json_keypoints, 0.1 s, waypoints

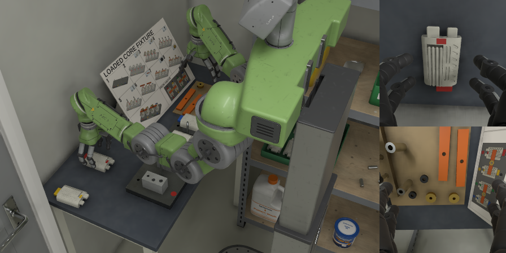R 452 -411 142, 0 0 -100, 100 1 0, 126, tips 18 -74 147, 18 74 147, -18 74 146, -18 -74 147. L 630 65 45, 0 0 -100, -4 100 0, 80, tips 18 48 147, 18 -48 147, -18 -47 147, -18 48 147. Base. Camera -235 961 1355, 34 -63 -70, -89 -46 -2
{"right": {"points": [452.1, -411.6, 261.6, 378.9, -411.9, 141.7, 525.0, -410.5, 141.5], "thumb": [18.5, -74.2, 146.6], "index": [18.4, 73.6, 146.9], "middle": [-18.4, 74.4, 146.1], "ring": [-18.4, -73.8, 146.7]}, "left": {"points": [630.2, 64.4, 165.3, 627.9, 114.7, 45.4, 632.2, 14.9, 45.1], "thumb": [18.4, 48.2, 146.9], "index": [18.4, -47.7, 146.7], "middle": [-18.4, -47.3, 147.1], "ring": [-18.4, 48.0, 147.0]}, "base": [0.0, 0.0, 0.000]}

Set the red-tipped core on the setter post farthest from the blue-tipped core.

{"right": {"points": [452.0, -411.8, 261.7, 379.3, -412.3, 141.4, 525.4, -410.6, 141.9], "thumb": [18.5, -74.6, 146.6], "index": [18.4, 73.5, 147.0], "middle": [-18.4, 74.8, 146.1], "ring": [-18.4, -73.1, 146.8]}, "left": {"points": [630.1, 63.4, 159.8, 628.1, 113.3, 40.0, 632.5, 14.5, 39.6], "thumb": [18.4, 46.7, 146.9], "index": [18.4, -47.2, 146.6], "middle": [-18.4, -46.5, 147.0], "ring": [-18.4, 47.4, 146.9]}, "base": [0.5, 0.7, 0.001]}
